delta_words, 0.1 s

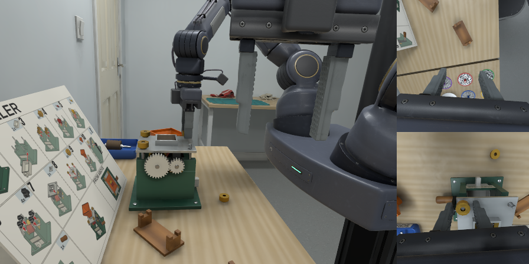R -20 188 669, 0 100 0, 21 0 -98, 36. L 82 53 237, 0 100 0, 99 0 -12, 60. Base. Camera 345, 2 27 96, 100 -6 0

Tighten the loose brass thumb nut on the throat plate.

R down 1 cw 19 close 21 L right 0
